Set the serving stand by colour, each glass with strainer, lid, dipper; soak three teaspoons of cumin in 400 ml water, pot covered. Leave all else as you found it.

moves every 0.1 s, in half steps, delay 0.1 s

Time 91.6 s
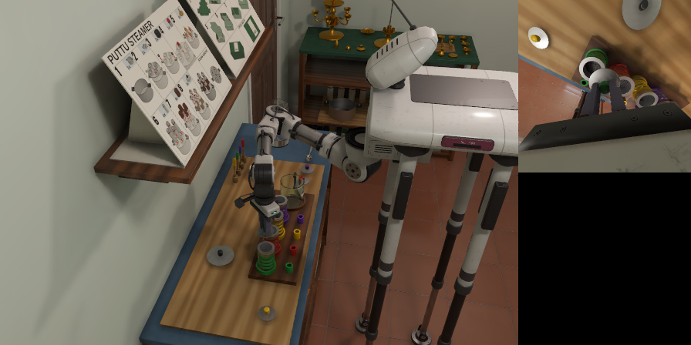C537 R498788545500600500447500585018e507733635

R504524485
R502518496
R500510500
hold
hold
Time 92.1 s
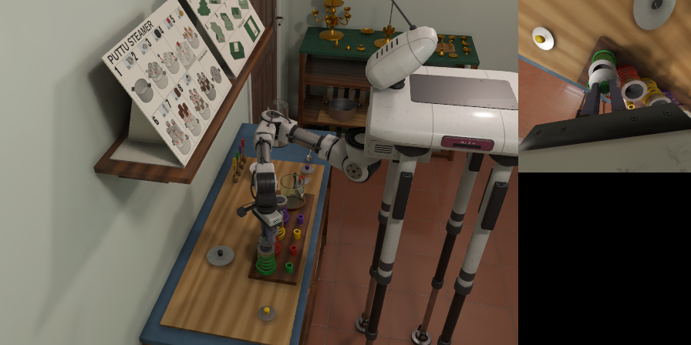C537 R499792543500600500447500584018e505735633

hold
R495516496502500501500
R491532490
R493536491502500501500
R495528496
R500514500
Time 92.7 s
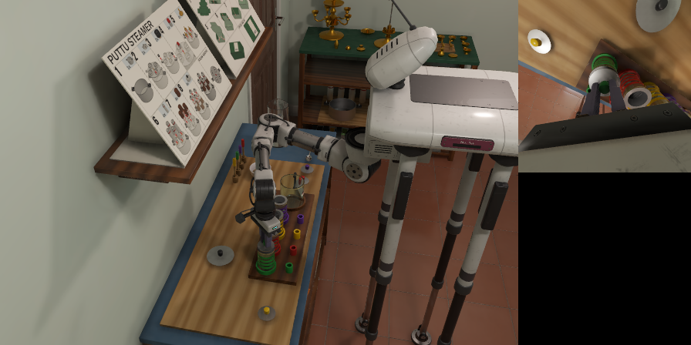C537 R497798542500600501447499585018e504738631

hold
hold
hold
R500500500500500500522
hold
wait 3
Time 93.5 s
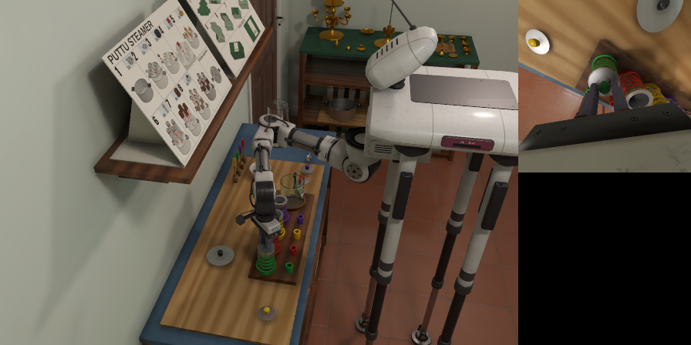C537 R497799542500600501447499585038e504739631

hold
R500490500
R500470500
R501448494e501468494
R500430485
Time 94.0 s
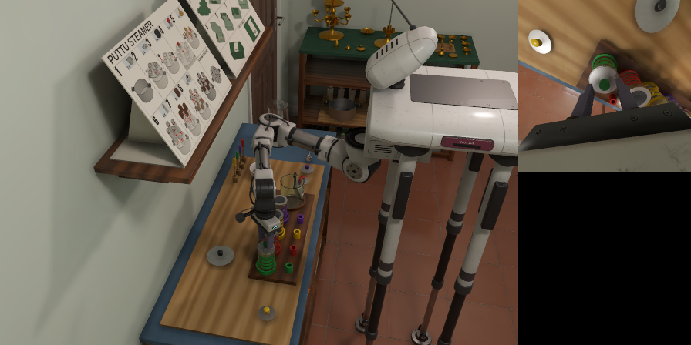C537 R497793541500600501447499585040e504736631

R500440461
R500474430
R499512406
R501540402e462512407
R500556409498500499500e469522415
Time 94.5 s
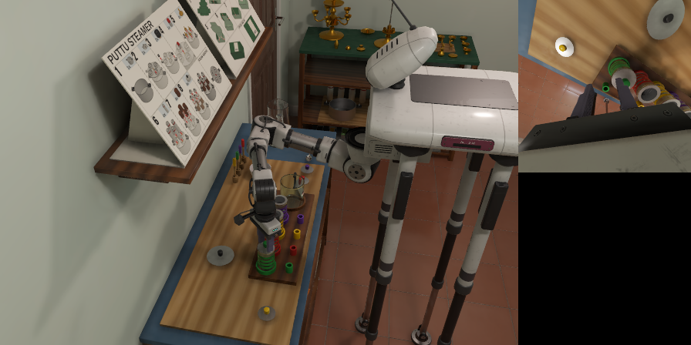C537 R497787526500600501447499585040e498732618

R500564413e475528417
R500568415e479534417
R499570417e484538417
R500572424498500499500e489538424
R501572433
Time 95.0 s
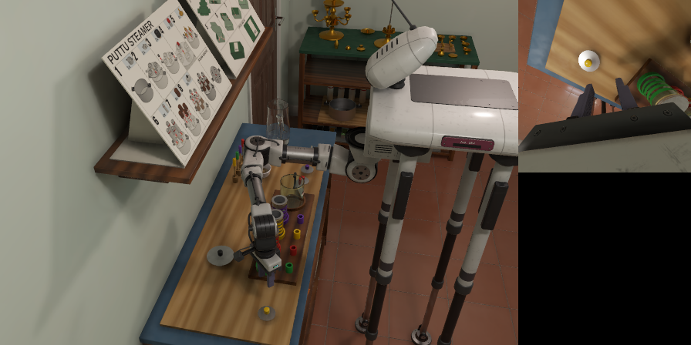C537 R497806502500600501446499584040e492741592

R500562450
R500546470
R499530487
R500518496
R500510500
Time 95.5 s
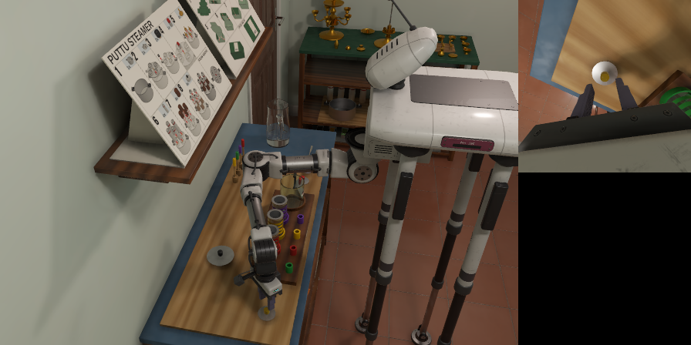C537 R497817495500600500446500584040e491747584

hold
hold
hold
R500524500
R498546499501500503500e501516494
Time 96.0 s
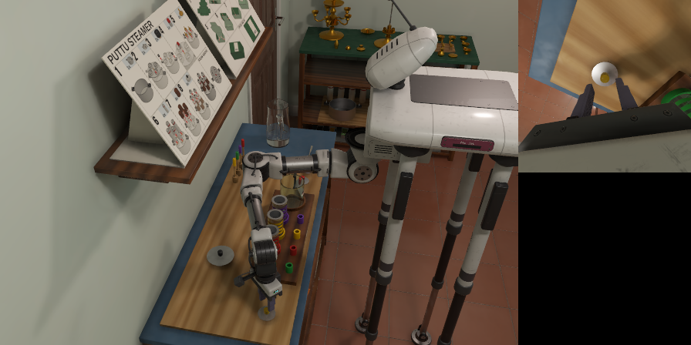C537 R497818495500600500446500584040e491748584

R500554500
R499540502
R499524502
hold
hold
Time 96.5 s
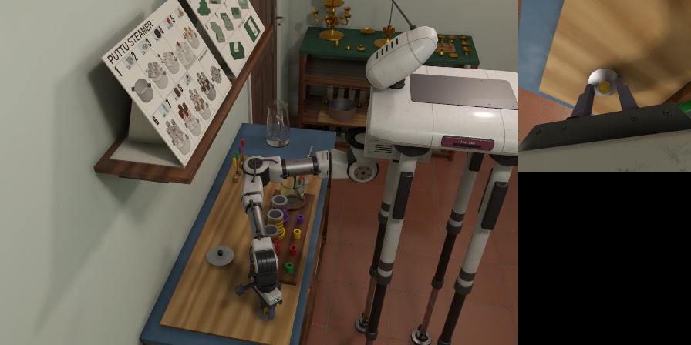C537 R497828495499600501446499584040e491752583

R500500500
R500500500500500500474
hold
hold
hold
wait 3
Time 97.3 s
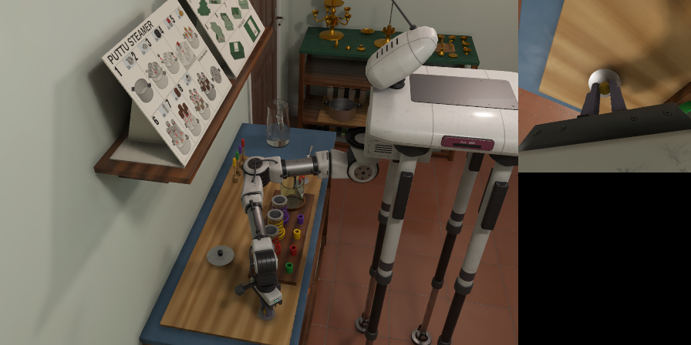C537 R497828495499600501446499584018e491753583

hold
R500496500500500500495
R500474500
R501446503
R502416512
R502398520
R502392536e502436540
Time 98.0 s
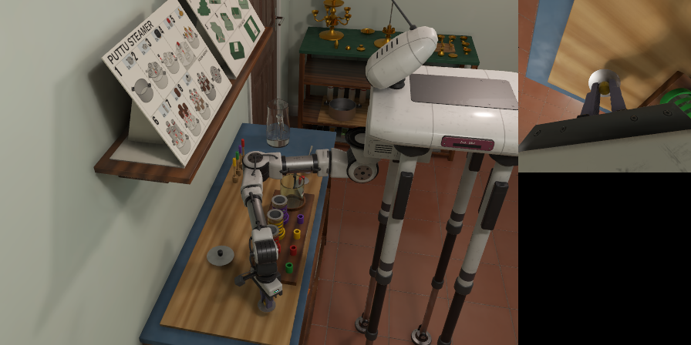C537 R497815497499600500446499584018e491748585

R505396550e506434553
R507410570e510446572
R509424585e516460585
R509444600e522472601
R511458607e529480610
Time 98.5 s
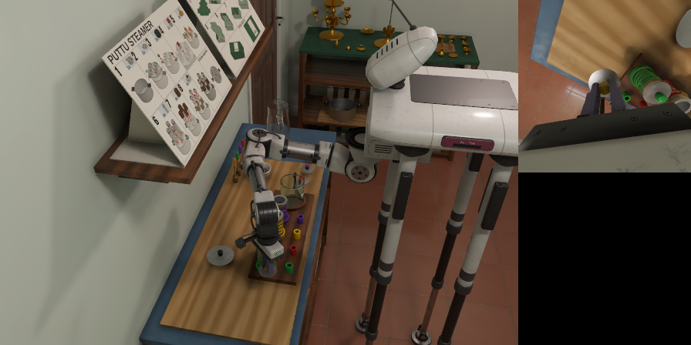C537 R499792513499600500447500584018e493735600

R512474614e537490616
R511484616e545498617
R510492618e554506617
R510492618e564508615
R513494617500500500500e575510613
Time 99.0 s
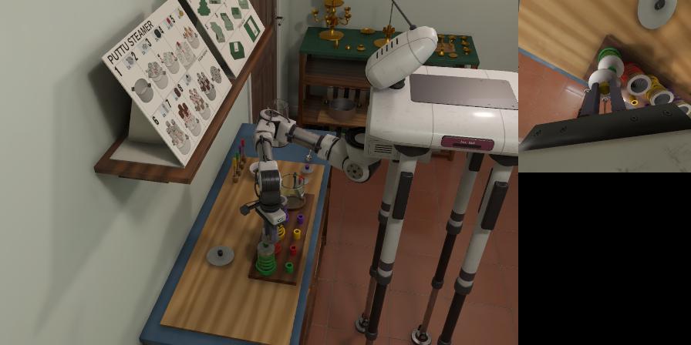C537 R502786545500600500446500584018e507733635

R513494617e585510606
R511498616
R511502616
R511510607
R509518595e595526567
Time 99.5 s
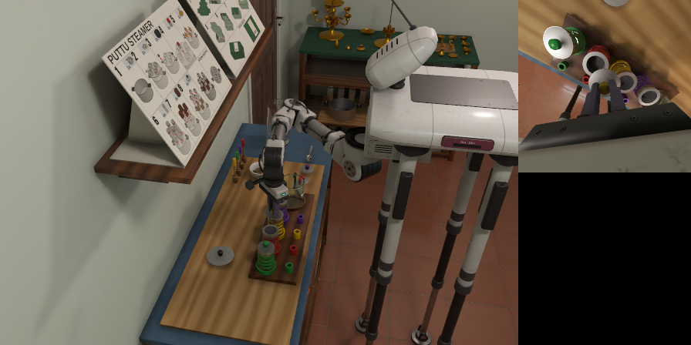C537 R505786572500600500446500584018e526737656

R505524563
R504526532
R501520509
R499514502
hold
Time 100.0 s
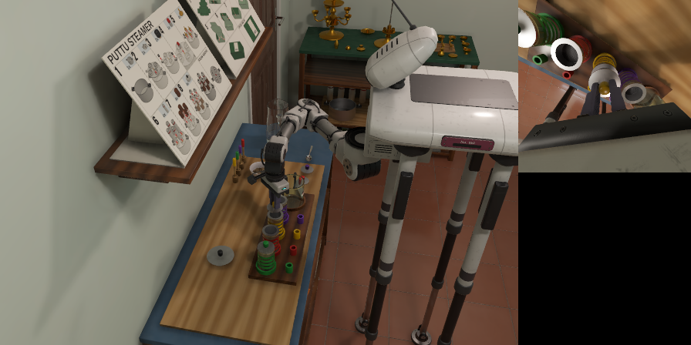C537 R506791583500600500446500584018e540742666

hold
hold
R503518499
R503536499
R502540501
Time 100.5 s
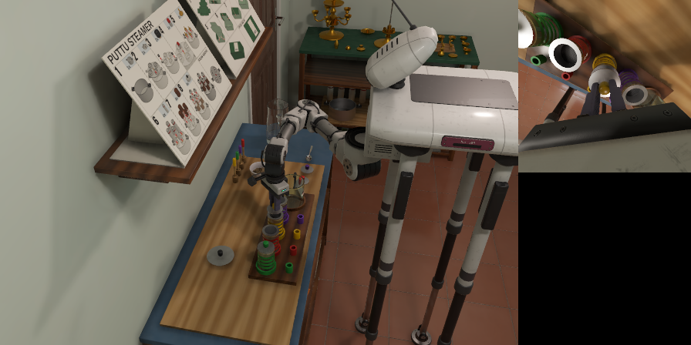C537 R506794583500600500446500584018e540743666

R502528501502500501500
R502514501
hold
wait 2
R498500499500500500522
hold
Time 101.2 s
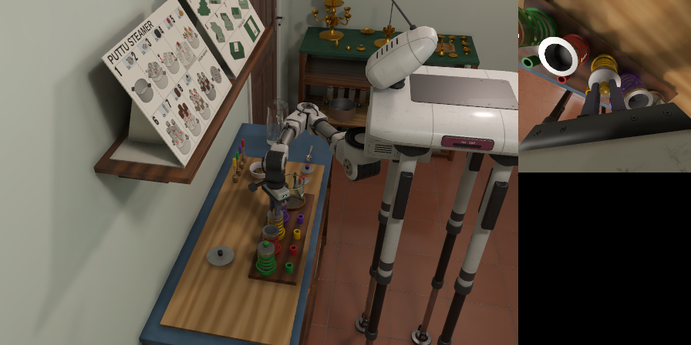C537 R507799583500600501446499584018e540746666

hold
hold
hold
hold
R502488501
R502468501
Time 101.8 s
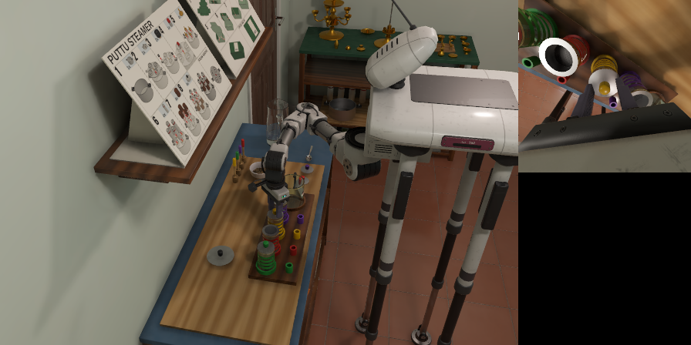C537 R507799583500600501446499584040e540746666

R500444504
R501426513e515458506
R499420537e538454514
R503428564e576442526
R503448589e601458533
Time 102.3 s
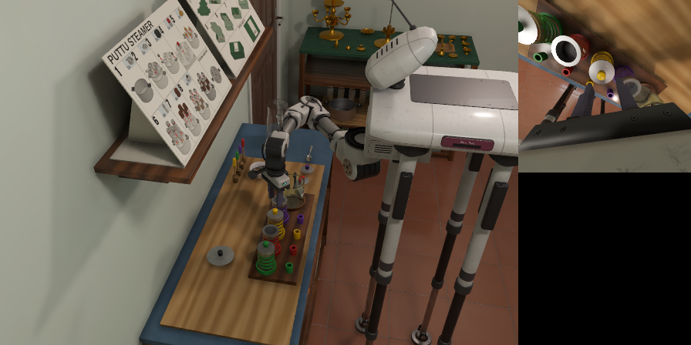C537 R507785586499600501446499584040e544739668

R508472603e612490533
R510492609e620490525
R514506608e620496519
R519514608e612516513
R521520607500500500500e605532508
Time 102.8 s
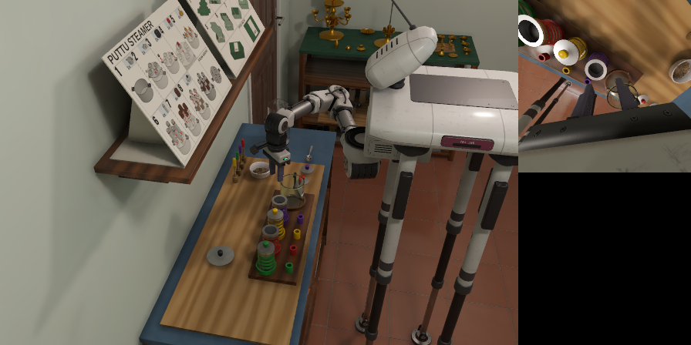C537 R509778612500600501446499584040e572733675

R524524606e607506498
R528524606e606496491
R534522604e597508487
R536522603500500500500e582528485
R539522602e577530483
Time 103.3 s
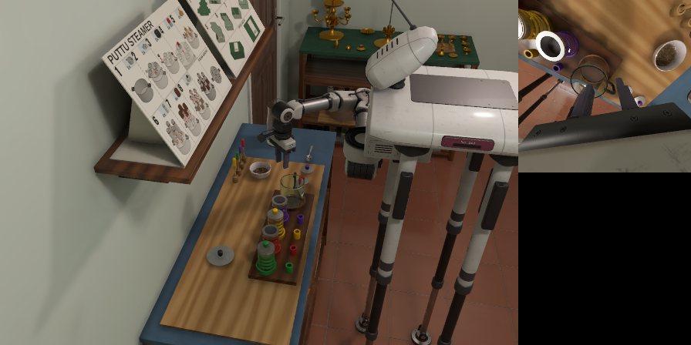C537 R516784639500600500446500584040e599737674

R542522601e571526481
R547524599e569522477
R550526596e565522476
R552532592e560526476
R553538590e552524476
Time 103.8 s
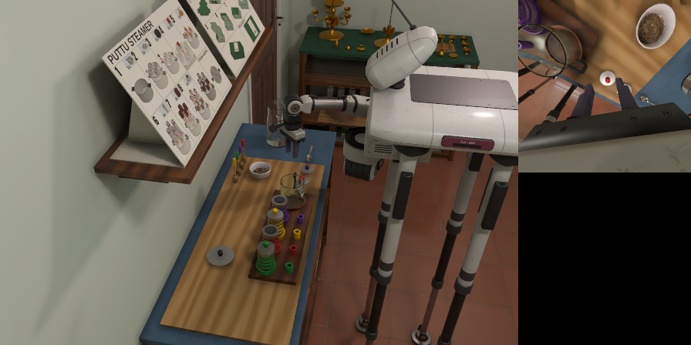C537 R529791667500600500446500584040e620746668

R551550583
R550562576
R543572562
R535582545e528536481
R520576528
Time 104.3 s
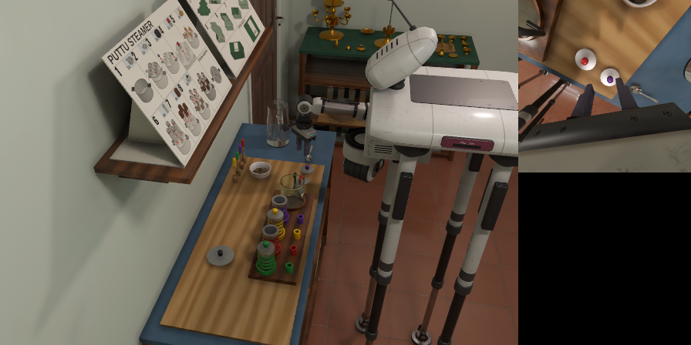C537 R541804685501600500446501584040e628753663

R509558515
R502538505499500502500
R502520501
R502510501
hold
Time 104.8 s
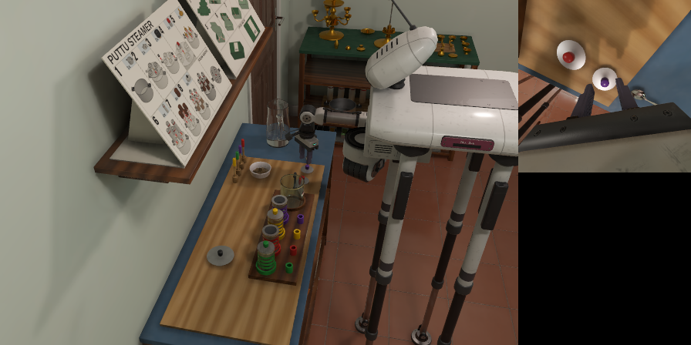C537 R545817689500600499446500584040e630759661

hold
hold
Re499488502
R499500497e500466504
Re499452506
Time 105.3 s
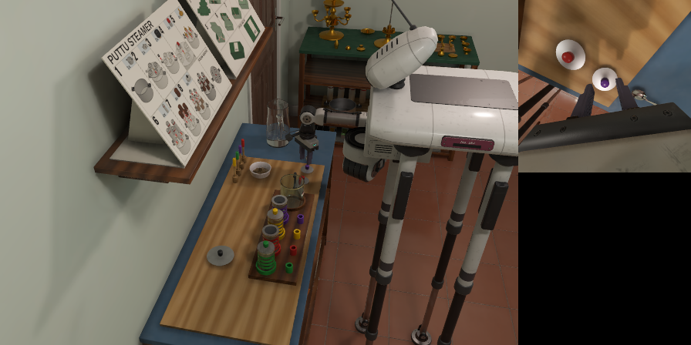C537 R545818689500600499446500584040e630757661

R500500500e500454504
R507508503502502501500e503472499
R515518506504502500500e509478495
R515534504e509492495
R507542503e503522497
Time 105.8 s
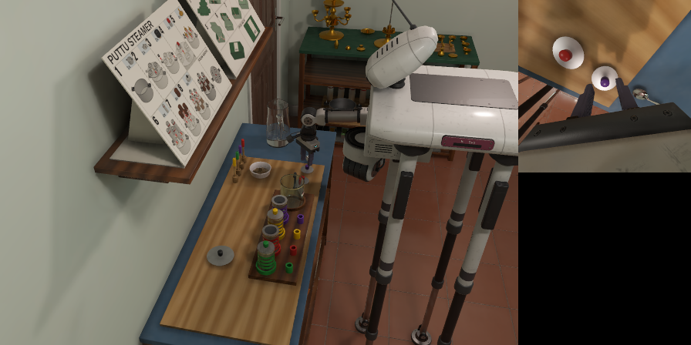C537 R547820690500600502447499585040e631750661

R502538501e502538496
R500530500e499532497
R500518500e498514499
Re497504501
hold
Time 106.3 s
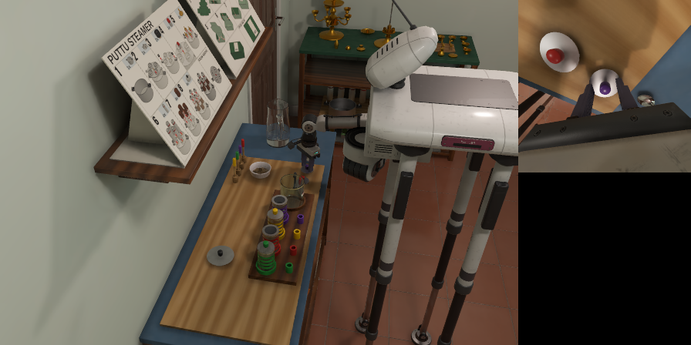C537 R547828690500600502447499585040e632755661

hold
R500500500500500500474
hold
hold
hold
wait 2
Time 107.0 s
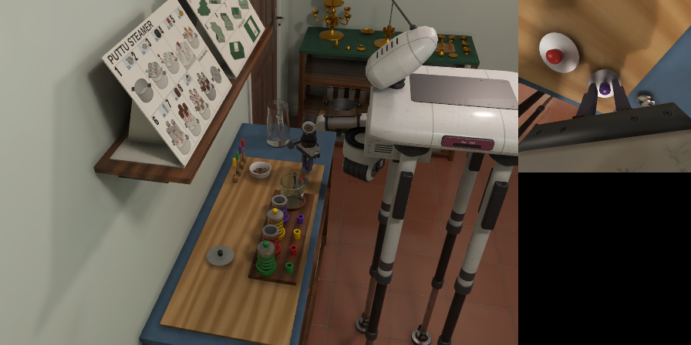C537 R547828690500600502447499585020e631755661

R500498500
R500478500e502482501
R499452497500500500495e504456502
R496424489e503444503
R490404478
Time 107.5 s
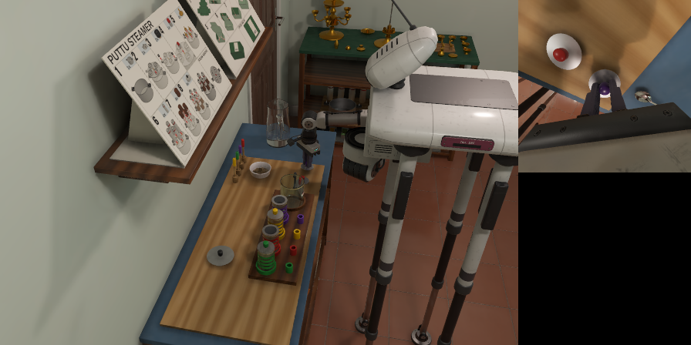C537 R547819689500600502447499585018e632748661

R482398462
R475404446e488448503
R468418427498498499500e484452506
R462432416e474456510
R458450406
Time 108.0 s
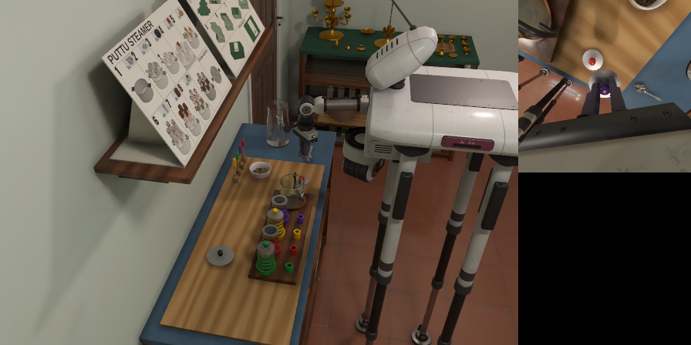C537 R540798676500600502446499584018e630738662

R457464399
R458476395e452476521
R458482395498500499500
R459484393
R460484391e424478526
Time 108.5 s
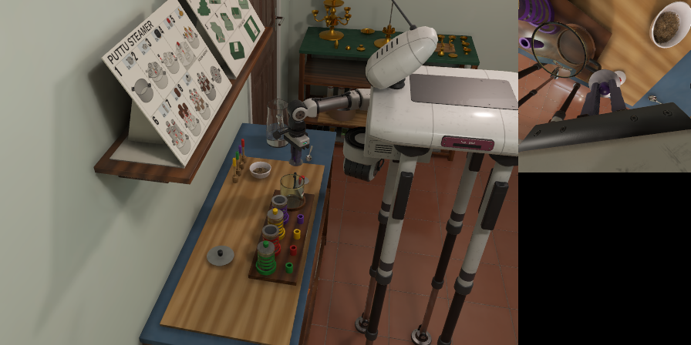C537 R529790650500600501446499584018e619730666

R462486390e416472523
R462488390e406472521
R464490391498500499500e397472517
R467492390e389470509
R469500395e389472505
